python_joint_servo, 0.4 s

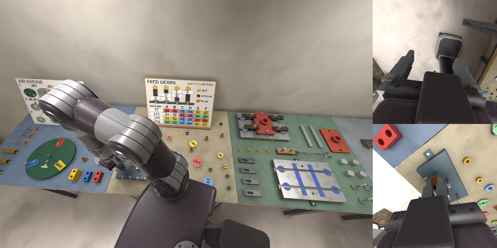R joints 5 23 36 110 0 11 4, 362 -217 99, -1 0 -100, -16 -99 0, 12. L joints 18 15 8 124 0 33 -18, 357 284 237, 0 0 -100, 0 -100 0, 94. Torso joints 821. Base. Head -72 54. Camera -35 -69 827, 18 -55 -81, -95 -30 0
right.servo_j([0.093, 0.405, 0.627, 1.914, 0.002, 0.200, 0.068])
right.gripper.move(0.012)
left.servo_j([0.311, 0.261, 0.142, 2.169, 0.001, 0.570, -0.312])
left.gripper.move(0.094)
torso.move(0.821)
base.move(0.000, 0.000, 0.000)
head.move(-1.263, 0.950)

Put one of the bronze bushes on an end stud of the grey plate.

right.servo_j([0.093, 0.502, 0.666, 1.851, 0.004, 0.126, 0.065])
right.gripper.move(0.000)
left.servo_j([0.310, 0.264, 0.141, 2.167, 0.000, 0.571, -0.310])
